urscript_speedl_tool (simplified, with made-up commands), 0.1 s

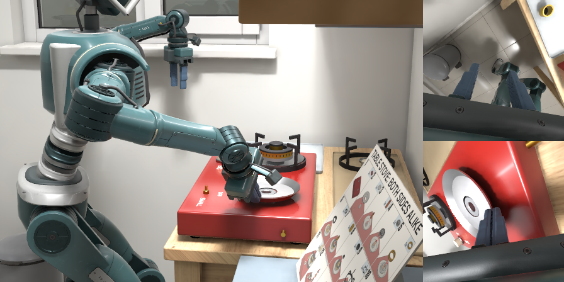R 94 499 1375, 29 74 60, -32 67 -67, 1. L -111 368 2088, -1 100 0, 56 0 -83, 46. Base. Camera 602, 0 26 97, 100 1 0

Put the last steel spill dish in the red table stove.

right: speedl(in_tool([0.005, 0.027, 0.027, 0.00, 0.00, 0.00]), a=5)
right: rq_move(255)
left: speedl(in_tool([0.000, 0.000, 0.000, 0.00, 0.00, 0.00]), a=5)
left: rq_move(147)
set_base([0.000, 0.000, 0.00])
